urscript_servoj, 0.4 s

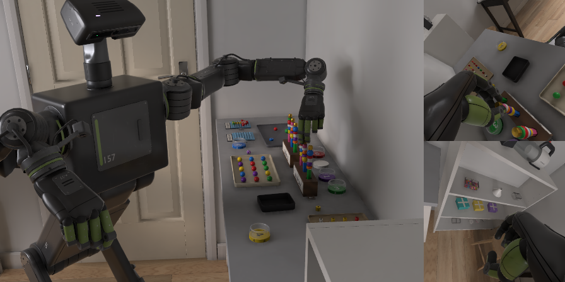R joints 80 80 -55 132 81 -82 43, 389 -284 239, 0 1 -100, 99 16 1, 13, tips 17 27 106, 18 67 107, 7 44 74, -10 40 66, -21 39 60. L joints 79 109 -79 82 130 -91 -90, 247 574 161, 0 0 -100, -44 90 0, 5, tips 22 -37 125, 24 -60 126, 6 -54 124, -10 -42 56, -22 -42 51. Torso joints 374. Base. Camera 1013 -620 660, -66 67 -34, 72 69 -4
servoj([1.3979, 1.4006, -0.9655, 2.3037, 1.4075, -1.4263, 0.7420]) # right
rq_move(221) # right
set_thumb([0.017, 0.027, 0.106]) # right
set_index([0.018, 0.067, 0.107]) # right
set_middle([0.007, 0.044, 0.074]) # right
set_ring([-0.010, 0.040, 0.066]) # right
set_little([-0.021, 0.039, 0.060]) # right
servoj([1.3747, 1.8941, -1.3764, 1.4320, 2.2743, -1.5806, -1.5636]) # left
rq_move(242) # left
set_thumb([0.022, -0.037, 0.125]) # left
set_index([0.024, -0.060, 0.126]) # left
set_middle([0.006, -0.054, 0.124]) # left
set_ring([-0.010, -0.042, 0.056]) # left
set_little([-0.022, -0.042, 0.051]) # left
set_torso([0.374])
set_base([0.000, 0.000, 0.0000])

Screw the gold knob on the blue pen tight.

servoj([1.3981, 1.4003, -0.9653, 2.3045, 1.4070, -1.4263, 0.7427]) # right
rq_move(220) # right
set_ring([-0.010, 0.041, 0.065]) # right
servoj([1.3743, 1.8961, -1.3777, 1.4353, 2.2745, -1.5769, -1.5600]) # left
rq_move(225) # left
set_thumb([0.020, -0.032, 0.124]) # left
set_index([0.024, -0.063, 0.126]) # left
set_middle([0.006, -0.060, 0.124]) # left
set_ring([-0.010, -0.041, 0.057]) # left
set_little([-0.021, -0.042, 0.051]) # left
set_base([0.000, 0.000, -0.0001])
